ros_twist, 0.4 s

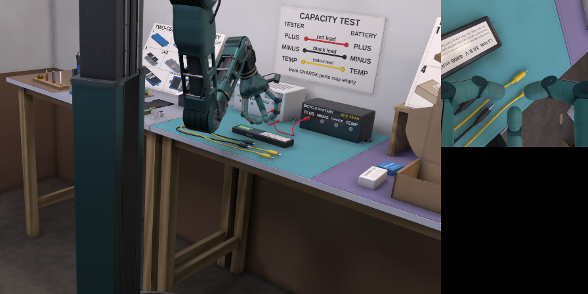R 264 298 86, 47 -27 -84, 2 -95 31, 26, tips 0 -22 136, 19 11 137, -19 11 136. Base. Camera 354 -1216 512, -14 94 -32, 98 17 7

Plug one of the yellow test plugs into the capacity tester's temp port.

twist: {linear: {x: 0.020, y: -0.066, z: -0.087}, angular: {x: 0.12, y: -0.02, z: -0.44}}
gripper: {position: 0.026}
thumb: {thumb_x: 0.000, thumb_y: 0.000, thumb_z: 0.000}
index: {index_x: 0.000, index_y: 0.000, index_z: 0.000}
middle: {middle_x: 0.000, middle_y: 0.000, middle_z: 0.000}
cmd_vel: {linear: {x: 0.000, y: 0.000}, angular: {z: 0.000}}
